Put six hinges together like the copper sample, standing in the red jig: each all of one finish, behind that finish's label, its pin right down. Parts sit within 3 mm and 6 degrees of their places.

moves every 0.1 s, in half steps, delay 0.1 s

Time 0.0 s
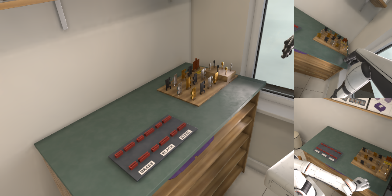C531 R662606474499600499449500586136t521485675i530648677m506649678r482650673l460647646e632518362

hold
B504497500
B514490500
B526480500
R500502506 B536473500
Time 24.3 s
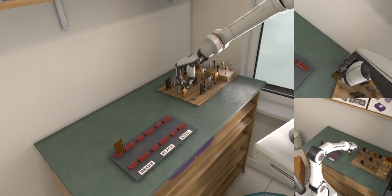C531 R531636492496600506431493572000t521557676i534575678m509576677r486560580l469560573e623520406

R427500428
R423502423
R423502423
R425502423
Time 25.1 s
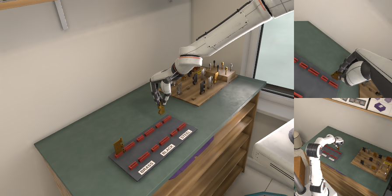C531 R497637459496600507431493572000t521557676i534575678m509576677r486560580l469560573e610523403

R425500423
R424500425
R425500423
R426500426
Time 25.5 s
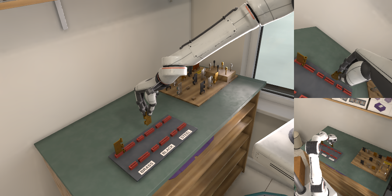C531 R480638442496600507431493572000t521557676i534575678m509576677r486560580l469560573e599527400

R431500431
R441502440
R456504454
R469508467499498504500
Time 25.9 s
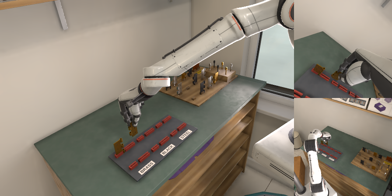C531 R465639427497600507431493572000t521557676i534575678m509576677r486560580l469560573e587533396

R484516483
R494522492
R499518498
R502510499
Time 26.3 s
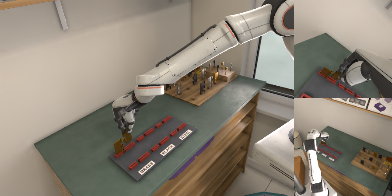C531 R460642422496600506431492572000t521557676i534575678m509576677r486560580l469560573e583536395

hold
hold
hold
hold
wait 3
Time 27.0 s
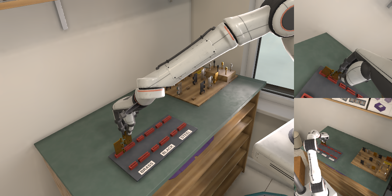C531 R460644422495600506431492572000t521557676i534575678m509576677r486560580l469560573e582536395

R503496503
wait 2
R502498499
hold
Ri497489495r499501499
hold
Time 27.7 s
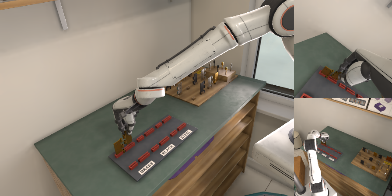C531 R460644422495600506431492572000t521557676i534575678m509576677r486560580l469560573e583536395

hold
R502500499500502498500
R502504499500506498500
R500506498499508498500
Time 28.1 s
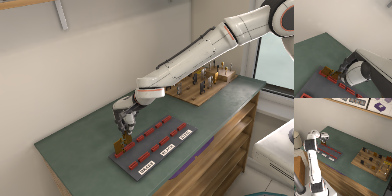C531 R460644422496600506431493572000t521557676i534575678m509576677r485561579l469560572e582536395

R500508498499508498500
R500510498
R502510499
R502508500
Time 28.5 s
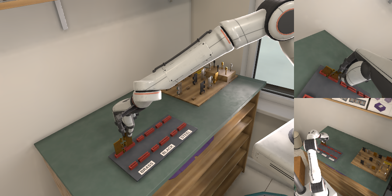C531 R460647421498600506435494576000t521557676i534575678m509576677r485561579l469560572e580538394

R504508501
R504508501
R502508499
R502508499
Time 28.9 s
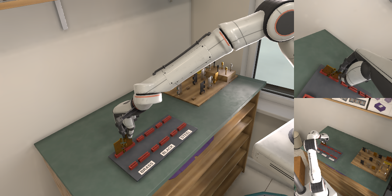C531 R460649422498600506435494576000t521557676i534575678m509576677r485561579l469560572e579539394

R502506499
R502502500
R502498500
hold
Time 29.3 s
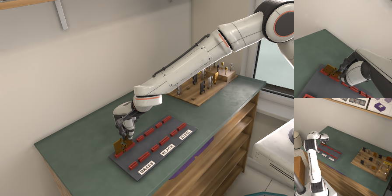C531 R460650421497600506435494576000t521557676i534575678m509576677r485561579l469560572e578539394

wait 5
R502498499
R501496496
R497496495
R494498492
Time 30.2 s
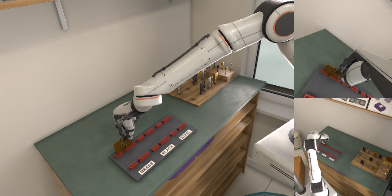C531 R460650421498600506435494576000t521557676i534575678m509576677r485561579l469560572e578539394

R494498492
R496498493
R496498493
R494498492
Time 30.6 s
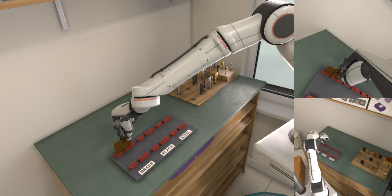C531 R458650420498600506435494576000t521557676i534575678m508576677r485561579l469560572e577540394

R496498493
hold
hold
Rt503519493i497489496
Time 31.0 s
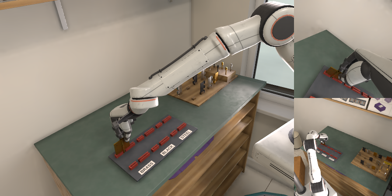C531 R457650419498600506435494576000t521557676i534575678m508576677r485561579l469560572e576541393

Rt502509497i499495498m500496498
R502500500t500499500i501500500m500501500
Ri500501500
Rt500499500i500502500m500502500
Rt500498500i499502500m500502500
R502496499t500497500i500503500m500503500
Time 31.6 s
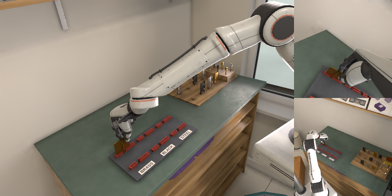C531 R457650419498600506435494576001t521555677i534576678m509578678r485561579l469560572e576541393

R502484499t500491500i500511500m500509500r501497504l500500503
R504470501t501491500i500511500m500509500r500497509l501497507
R511464507r500498506l502495506
R519468515r500499504l501497506
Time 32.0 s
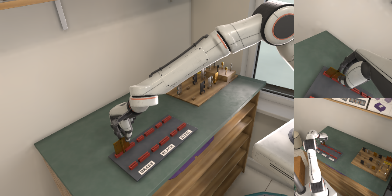C531 R457648418497600506435494576017t521547677i534586678m509586678r486558583l469559575e577540393

R536478530r500500503l500500504
R554488547l500501504
R573492564r500500503l501500503
R583492573r500500503
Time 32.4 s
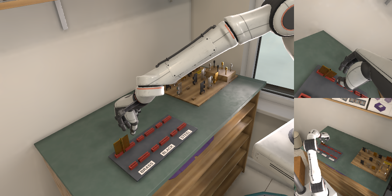C531 R464643425497600506435494576023t522544677i534589678m509589678r486557589l469556582e584535396

R588492576500500500500r500500503l501499502
R590492576r500500503
R588492576500500500500
R590490578500498500500
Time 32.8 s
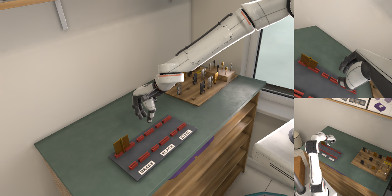C531 R482642442497600506435493575023t522544677i534589678m509589678r486557593l470555585e598527400

R590490578
R588492576
R588492576
R590492578
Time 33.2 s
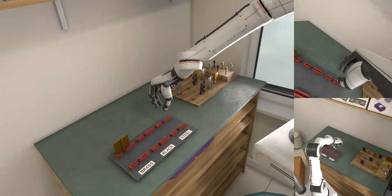C531 R501640459496600505434493574023t522544677i534589678m509589678r486557594l470555585e611522403

R590492578502500499500
R588492576
R581490570500500500500
R576492565
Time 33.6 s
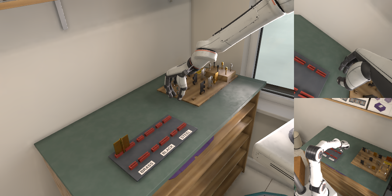C531 R520639477496600506433493574023t522544677i534589678m509589678r486557594l470555585e621520403

R569492561
R564492555502498499500
R563492553
R563494553
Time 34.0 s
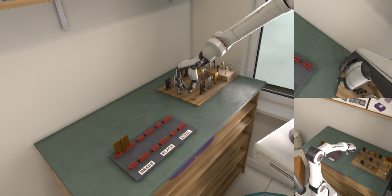C531 R535637490495600505433493574023t522544677i534589678m509589678r486557594l470555585e625520404

R565494554500500498500
R568494556
R573494562
R583494573
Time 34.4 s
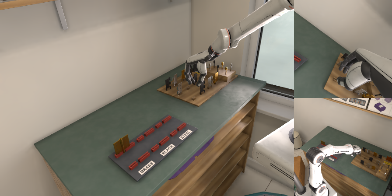C531 R548636502495600505433493573023t522544677i534589678m509589678r486557594l470555585e627520406

R590494576500498498500
R590494576
R590494576
R590494574
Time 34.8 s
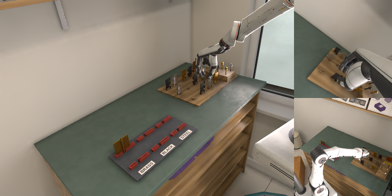C531 R564635517495600505432493573023t522544677i534589678m509589678r486557594l470555585e628521412

R590492576502500500500
R588492576
R587492574500500498500
R587492574
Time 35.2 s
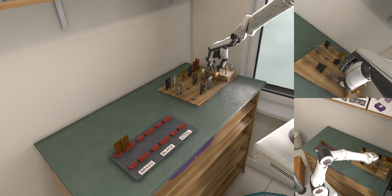C531 R585633537494600505431492572023t522544677i534589678m509589678r486557594l470555585e631524423

R582492568
R568494556
R555498545
R539504533
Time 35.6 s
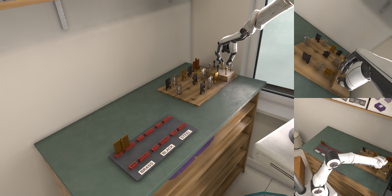C531 R603632552495600504431493572023t522544677i534589678m509589678r486557594l470555585e635528434

R524512520
R512518509
R506520501
R502512499
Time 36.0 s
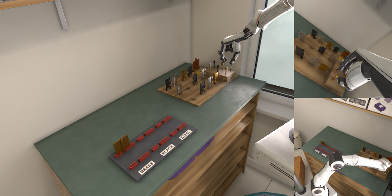C531 R609635558495600504431493572023t522544677i534589678m509589678r486557594l470555585e637532440

R500506498
hold
hold
hold
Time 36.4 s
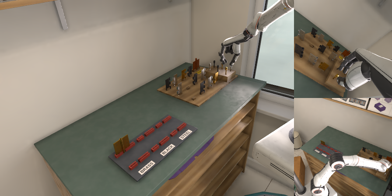C531 R609637558495600505431493572023t522544677i534589678m509589678r486557594l470555585e637532440

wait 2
R499498496
hold
R499498496
hold
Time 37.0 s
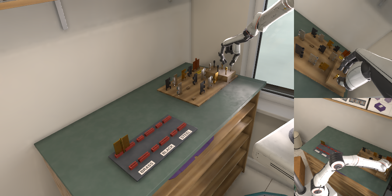C531 R609637558495600505431493572023t522544677i534589678m509589678r486557594l470555585e637532440

hold
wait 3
R499510498502498500500t500505500i500495500m500496500
R497522497
R497530497t500505500i500495500m500496500
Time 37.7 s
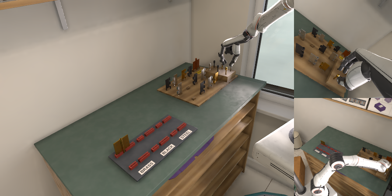C531 R608639557495600505431493572019t522547677i534586678m509587678r486557594l470555585e637532440

R499528498t500505500i500494500m500495500
R501522496t500504500i500495500
R501512496t500504500i500494500m500495500
Rt500504500i500494500m500495500
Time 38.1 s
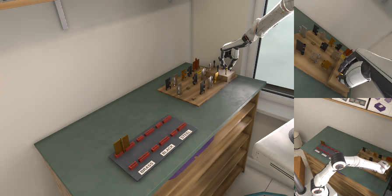C531 R608645557495600505431493572007t522552677i534580678m509581678r486557594l470555585e637533443

Rt499505500i500494500m500495500
Rt500501499i499498499m500500499
Rt500506497i499498498m500498498r500500498l500501498
Rt501512496i499497498m500495497r500500496l501500496
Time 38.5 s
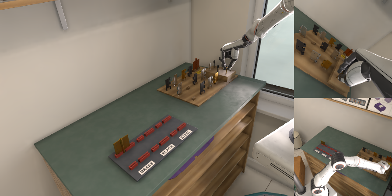C531 R608645557495600506431492572002t522554677i534575678m509579678r486557594l470555585e637534443

R500498498t501512496i499496498r500500496l501500496
Rt501509498m500495498r500500496l501501496
Rr500500496l501501496
R500496498i499496499r500501496
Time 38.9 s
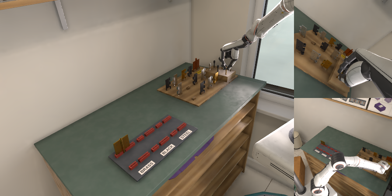C531 R608645557495600506431492572000t522556676i534575677m509579678r486557589l470556580e637534443

R500482498t500508497r500501496l500501497
R500464498r500501496l500501497
R501442496t500509497m499493498r500501496l500501497
R497428495r499501496l500501497
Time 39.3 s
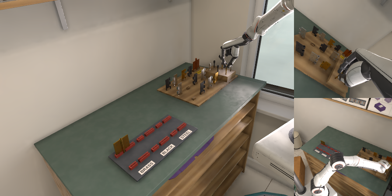C531 R608640557495600506431492572000t522556676i534575678m509579678r486558584l470557576e637533441

R489434487t500510497i499496499m500493497l500501497
R475450477t500512496i499495498r499502498l500501498
R455472460t501513496i499494498m500493496
R438484443r500502499l500501499
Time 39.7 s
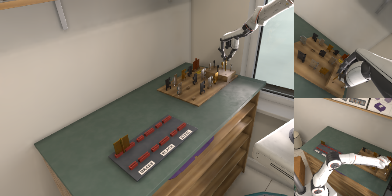C531 R604628554495600506431492572000t522556676i534574678m509578678r486559580l469559573e636529435

R428492432i498495498r500502499
R422492427
R418492424
R420492424
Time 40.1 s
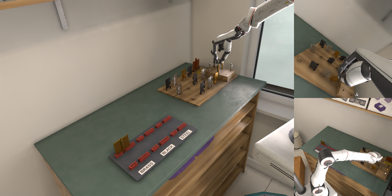C531 R588626539495600506431492572000t523557676i534574678m509578677r486561579l469560572e632524423

R420492426
R420492426500498502500
R420494426
R422494427t499512496
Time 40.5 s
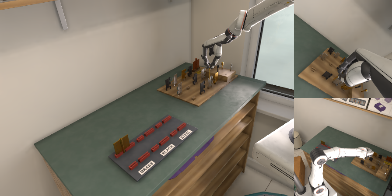C531 R570625522495600507431492572000t523557676i533574678m509578677r486561579l469560572e630520410

R420492426
R420492426500500502500
R420492426
R420492426
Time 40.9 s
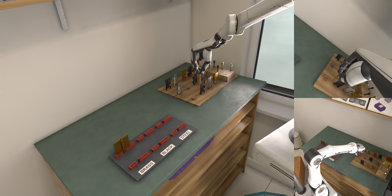C531 R553624506495600507431492572000t522557676i533574678m509578677r486561579l469560572e631519402

R420492426
R420494426
R420492426
R420492426
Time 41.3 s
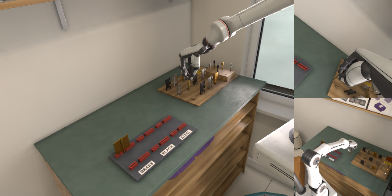C531 R535623490496600507431492572000t522557676i533574678m509578677r486561579l469560572e631519398

R420494426
R420494426
R422494427
R422494425
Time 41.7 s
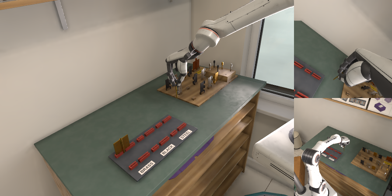C531 R517621473496600507431492572000t522557676i533574678m509578677r486561579l469560572e628519398

R422492427
R420494426
R422494427499498504500t498512496i499496499
R422494427
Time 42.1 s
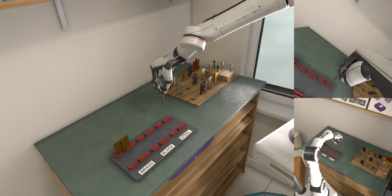C531 R499620457496600507431492572000t522557676i533574678m509578677r486561579l469560572e620520399

R423492429
R424492427
R424492427
R423494429
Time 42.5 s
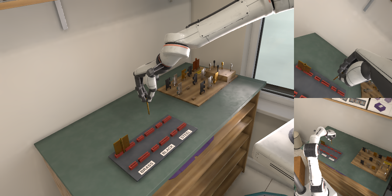C531 R482619440495600507431491572000t522557676i534574678m509578677r486561579l469560572e609522398

R421494428t501513495i498494497m500493497
R423492429
R429492430500500502500
R437494439
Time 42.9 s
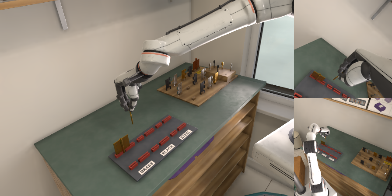C531 R464618424495600507431491572000t523558676i533574677m509578677r486561579l469560572e596528396

R450498452
R463504466
R478514480
R490520489
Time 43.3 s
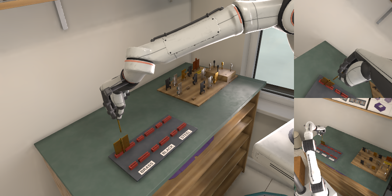C531 R454619414495600508431491572000t523558676i533575677m509578677r486561579l469560572e586534392

R499518496
R502512499
hold
hold
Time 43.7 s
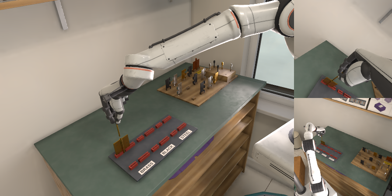C531 R453623413494600507431491572000t523558676i533574677m509578677r486561579l469560572e584535392

hold
R502498500
hold
R503498503
hold
R504498501
hold
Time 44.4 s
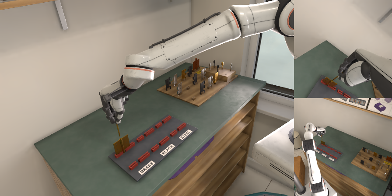C531 R453623414494600507431491572000t523558676i533574677m509578677r486561579l469560572e584535392

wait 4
R504500501
R504504499501500502500
R504508499
R504508499501500502500
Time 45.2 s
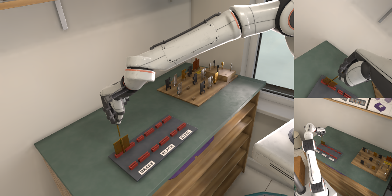C531 R453624414493599508431490572000t523558676i533574677m509578677r486561579l469560572e584535392

R504508501
R504508501502500500500
R502510500
R502510499
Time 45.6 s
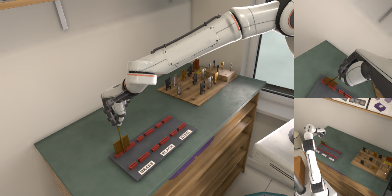C531 R453626414493599509431489572000t523558676i533575677m509578677r486561579l469560572e584535392

R504510501
R504508501
R502504500
hold
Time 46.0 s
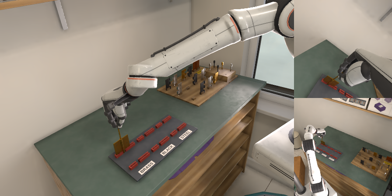C531 R453628414493599509431489572000t523558676i533575677m509578677r486561579l469560572e583535392

hold
hold
R504510499
R504524499
R504534499
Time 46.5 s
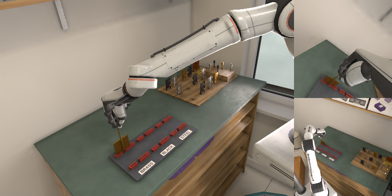C531 R453629414493599509431489572000t523558676i533575677m509578677r486561579l469560572e583536392

R502538500500500502500
R504540501
R504540501
R504532501
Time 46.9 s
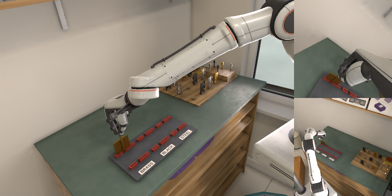C531 R454638414492599509431488572000t523558676i533575677m509578677r486561579l469560572e581537391

R502524500
R502514500
R504510499
hold
